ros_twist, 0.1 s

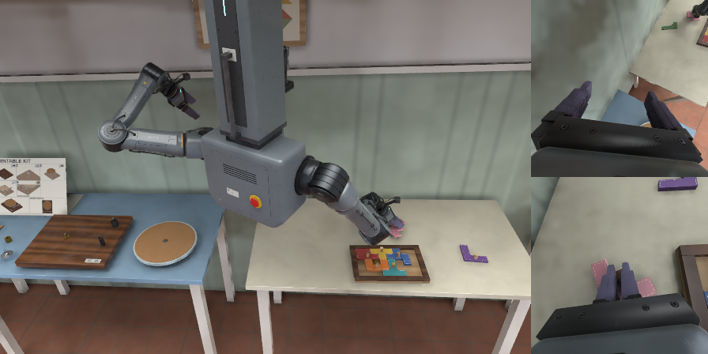R 619 -313 50, 46 -54 -71, -76 -65 0, 13. L 241 522 600, 61 -19 -77, -60 -75 -29, 94. Base. Camera -918 -750 1333, 66 51 -55, 58 -81 -6

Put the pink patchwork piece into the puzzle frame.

right_twist: {linear: {x: -0.072, y: -0.049, z: 0.096}, angular: {x: 0.00, y: 0.00, z: 0.41}}
right_gripper: {position: 0.000}
left_twist: {linear: {x: 0.000, y: 0.000, z: 0.000}, angular: {x: 0.00, y: 0.00, z: 0.00}}
left_gripper: {position: 0.094}
cmd_vel: {linear: {x: 0.000, y: 0.000}, angular: {z: 0.00}}
